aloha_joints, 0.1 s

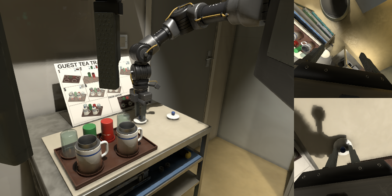R joints 85 47 -122 88 -55 -2 78, 502 -413 45, -1 0 -100, -80 59 0, 34. L joints 138 37 -115 138 -66 29 -171, 372 240 388, 0 0 -100, 0 100 0, 110. Torso joints 870. Base. Camera 286 361 442, 22 -91 -36, -97 -24 2
[2.407, 0.647, -2.013, 2.407, -1.145, 0.506, -2.990, 1.00, 1.488, 0.821, -2.127, 1.532, -0.956, -0.030, 1.353, 0.31, 0.870, 0.000, 0.000, 0.000]

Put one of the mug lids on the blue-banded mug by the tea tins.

[2.408, 0.647, -2.013, 2.408, -1.145, 0.506, -2.989, 1.00, 1.476, 0.819, -2.126, 1.523, -0.946, -0.034, 1.347, 0.22, 0.870, 0.000, 0.000, 0.000]
